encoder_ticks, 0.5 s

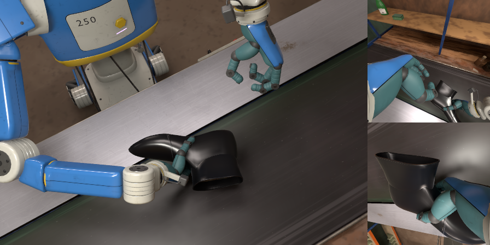R joints 53 31 -50 90 95 -79 104, 477 83 107, -58 79 -23, 27 -7 -96, 59, tips 16 13 124, 21 87 125, 4 87 126. L joints 68 78 -23 123 87 -99 120, 503 199 398, 21 -58 -78, -67 -67 32, 10, tips 17 -29 106, 18 -64 107, 6 -43 75. Torso joints 421. Camera 831 -36 1150, -38 12 -92, 41 91 -6
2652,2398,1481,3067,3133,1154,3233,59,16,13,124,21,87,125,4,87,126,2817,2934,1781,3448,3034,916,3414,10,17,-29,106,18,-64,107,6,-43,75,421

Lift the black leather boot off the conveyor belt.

2604,2410,1533,3103,3216,1209,3398,45,17,46,116,20,60,121,5,72,123,2826,2919,1769,3449,3027,911,3437,10,17,-29,106,17,-64,108,6,-43,75,421
